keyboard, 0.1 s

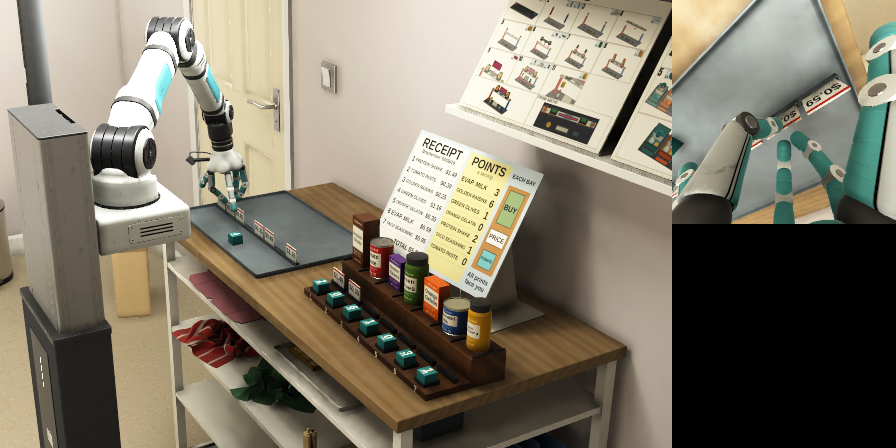R -299 939 2635, 9 99 6, 87 -11 49, 17, tips 0 -16 147, 112 -37 129, 10 13 147, -10 13 146, -113 -37 129. Base. Camera 1003, 0 36 93, 100 0 0

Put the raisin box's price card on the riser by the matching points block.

> f4
